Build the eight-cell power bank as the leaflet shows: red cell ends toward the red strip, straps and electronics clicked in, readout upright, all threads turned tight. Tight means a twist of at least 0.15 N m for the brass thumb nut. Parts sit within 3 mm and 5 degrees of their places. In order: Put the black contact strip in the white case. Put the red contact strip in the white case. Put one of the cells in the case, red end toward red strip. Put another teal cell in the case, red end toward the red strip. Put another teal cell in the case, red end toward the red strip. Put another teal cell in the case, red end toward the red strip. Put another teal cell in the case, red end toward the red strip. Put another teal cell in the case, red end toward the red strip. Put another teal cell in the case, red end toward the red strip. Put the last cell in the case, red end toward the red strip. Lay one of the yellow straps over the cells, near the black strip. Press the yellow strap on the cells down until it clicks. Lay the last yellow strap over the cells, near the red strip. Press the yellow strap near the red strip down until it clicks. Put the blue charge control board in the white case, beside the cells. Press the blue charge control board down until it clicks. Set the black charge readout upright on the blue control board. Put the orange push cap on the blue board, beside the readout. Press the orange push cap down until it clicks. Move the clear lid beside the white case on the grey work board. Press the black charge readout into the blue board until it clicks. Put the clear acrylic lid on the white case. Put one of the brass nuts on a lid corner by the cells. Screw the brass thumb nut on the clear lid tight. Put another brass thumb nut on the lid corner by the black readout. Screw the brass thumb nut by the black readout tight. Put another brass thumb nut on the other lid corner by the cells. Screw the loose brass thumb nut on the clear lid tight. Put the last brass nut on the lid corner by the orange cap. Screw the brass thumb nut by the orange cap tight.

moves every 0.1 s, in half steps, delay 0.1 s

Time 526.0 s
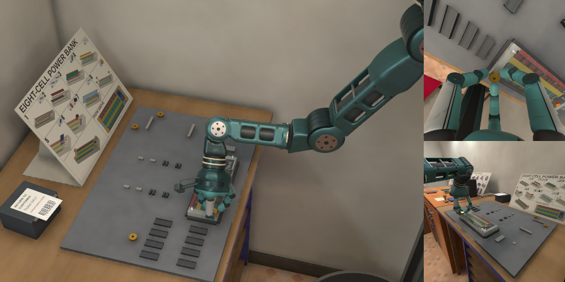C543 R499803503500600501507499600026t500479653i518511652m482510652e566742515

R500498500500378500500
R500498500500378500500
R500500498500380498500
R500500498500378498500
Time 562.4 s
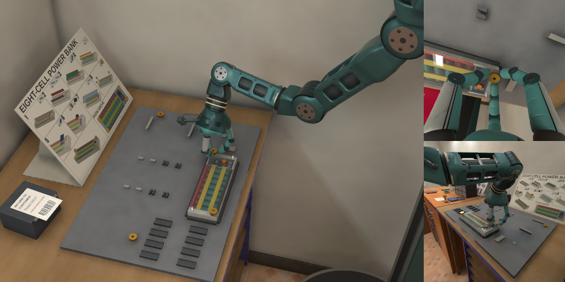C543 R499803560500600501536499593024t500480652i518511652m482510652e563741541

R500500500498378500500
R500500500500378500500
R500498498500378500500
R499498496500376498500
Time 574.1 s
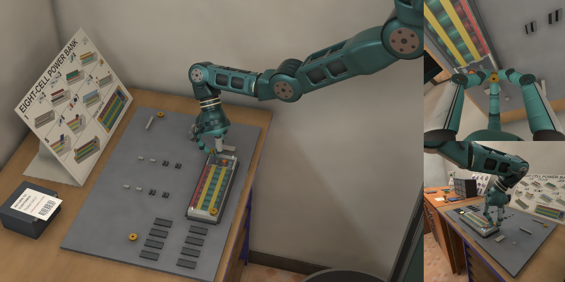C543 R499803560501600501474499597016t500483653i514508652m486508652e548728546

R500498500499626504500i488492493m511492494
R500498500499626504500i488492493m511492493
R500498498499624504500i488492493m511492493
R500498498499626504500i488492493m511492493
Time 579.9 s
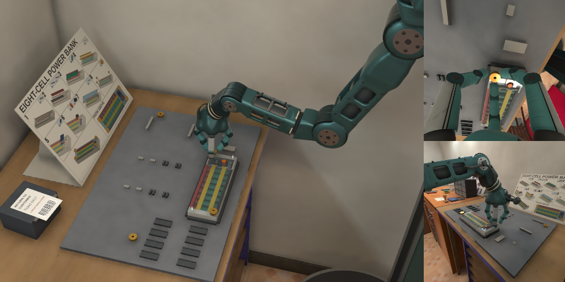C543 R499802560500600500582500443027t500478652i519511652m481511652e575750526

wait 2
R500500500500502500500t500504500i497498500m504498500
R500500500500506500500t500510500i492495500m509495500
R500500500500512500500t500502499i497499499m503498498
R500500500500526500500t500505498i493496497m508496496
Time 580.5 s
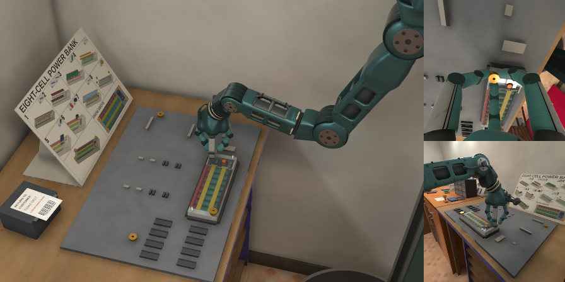C543 R499803560500600500581500441021t500481652i517510652m484509653e575750526

R500500498500560498500t500508495i490494494m512493493
R500500498498594500500t500506497i493496497m509495496
R498500500500616500500t500506497i494496497
R498498500500622500500t500507497i493496496m509494495
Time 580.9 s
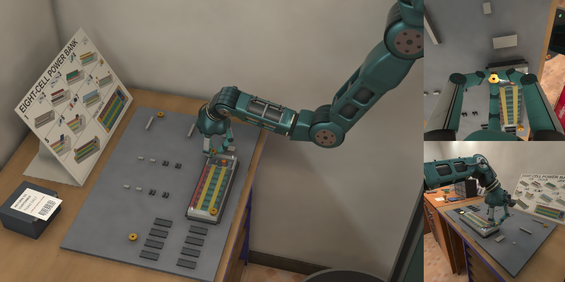C543 R499803560500600500551500414016t500483651i514508651m486508652e571749526

R498498500500624500500t500508497i491495495m511493494
R498500500500624500500t500508496m512493493
R498498500500622498500
R498498502500622498500
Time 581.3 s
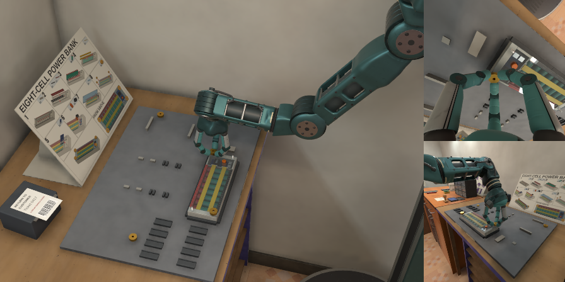C543 R499803560499600500466499406016t500483651i514508651m486508652e557741527

R498498502498622500500m511493494
R498498502498624500500
R500498502498624500500
R500498502498624500500
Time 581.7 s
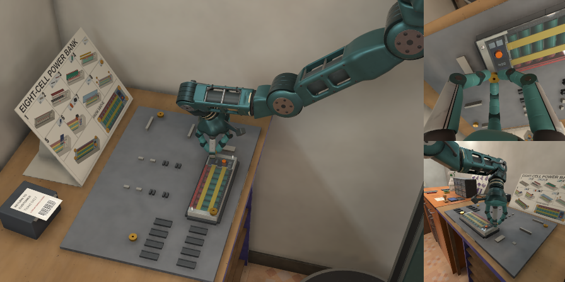C543 R499803560499600500406500466016t500483651i514508651m486508651e543727535

R500498502498624500500
R500498502498626502500
R500498502498626502500
R502498502498624502500
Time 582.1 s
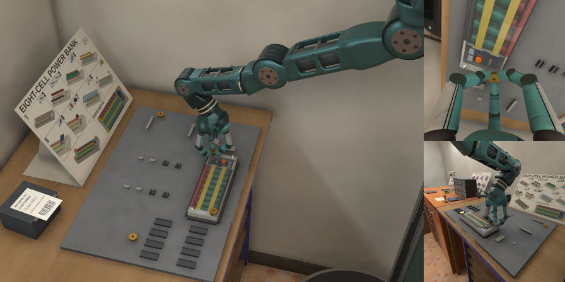C543 R499803560500600501414500551016t500483651i514508651m486508651e538717544

R502498502498624502500
R500498500499624504500
R502498500499626504500
R502498500499626504500
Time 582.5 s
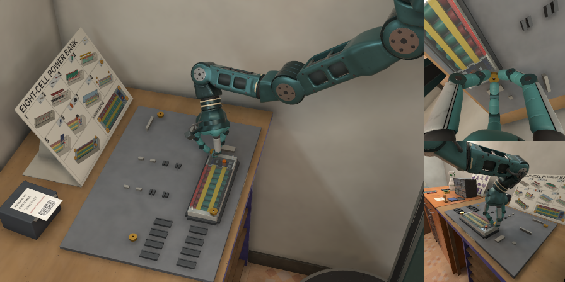C543 R499803560501600501485499599016t500483651i514508651m486508651e552731545

R502498500497624504500
R500498500499624504500i491494495m510493494
R500498498500624502500i491494495m510492494
R500498498500624502500i491494495m510492494
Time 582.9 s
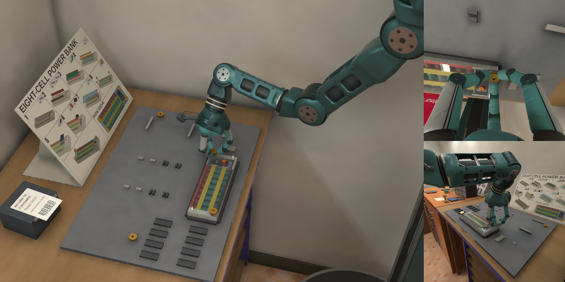C543 R499803560501600500567499574016t500483651i514508651m486508651e566744538

R500498498501620504500i491494495m510492494
R500498498501616504500i491494495m510492494
R498496498501582504500i491494495m510492494
R498496500502538502500i491494495m510492494
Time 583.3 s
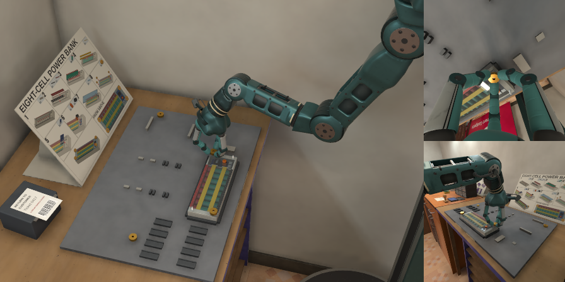C543 R499803560501600500600499497016t500483651i514508651m486508651e575749530

Ri491494495m510492494
Rt500508497i492494496m509492495
Rt500505498i495496497m506494496
Ri495496497m506494496
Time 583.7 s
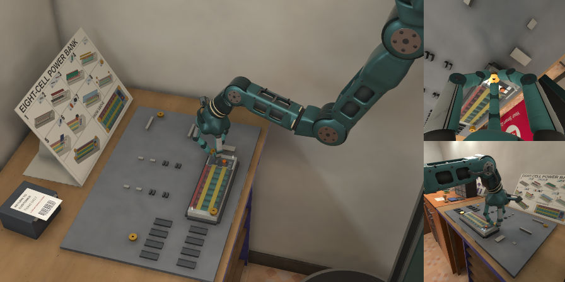C543 R499803560500600500598500481017t500483651i514508651m485508652e576750529

R498496498i495496497m507494496
Ri495496497m507494496
R498496498i495495497m507494496
Rt500506497i493495496m508493495
Rt500507497i492494496m509492495
Rt500508497i491493495m511491494
R498496500500496500500t500505498i494495497m507494496
R498496500500486500500t500501499i499499499m501499499
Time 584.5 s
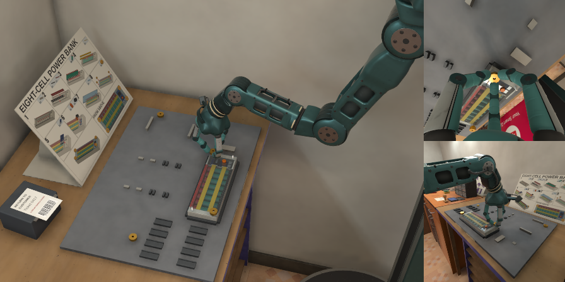C543 R499803560500600500598500481016t500483651i514508651m486508652e576750529

R500496498500466500500t500499500i501500500m499500500
R500498498500430500500t500498500i501501500m499501500
R502502500500400500500t500497500i502501500m498501500
R500502502498384500500
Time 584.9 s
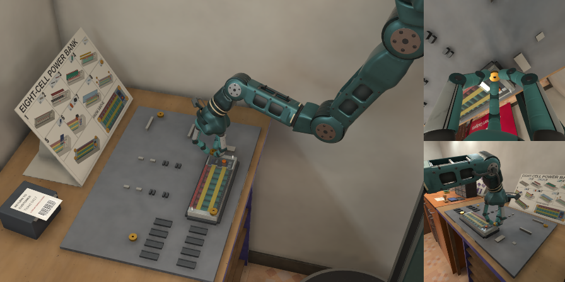C543 R499802560500600501599499517019t500482651i515509651m485509652e575749531

R500500502498380500500t500499500
R498500502500378500500
R498500502500378500500t500499500i501500500m499501500
R498498500498378500500t500498501i502501501
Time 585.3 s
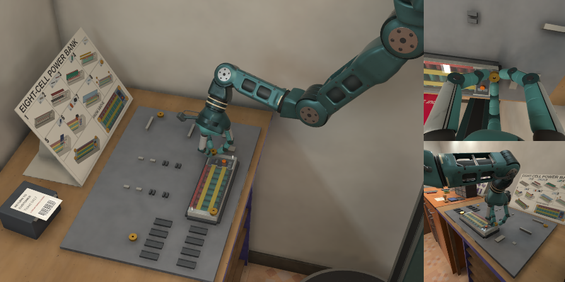C543 R499802560500600501551499586022t500481651i517510651m483510652e566743539

R500498500498378500500m498501501
R500500500500378500500
R498500500500378500500
R498498498500378498500
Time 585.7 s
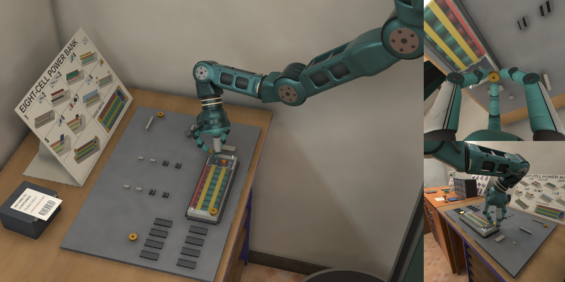C543 R499802560499600501466499594026t500479652i518510652m482511652e551731545

R500498498500380498500t500499500
R501500496500378500500
R501500496500378500500
R502500498500378498500
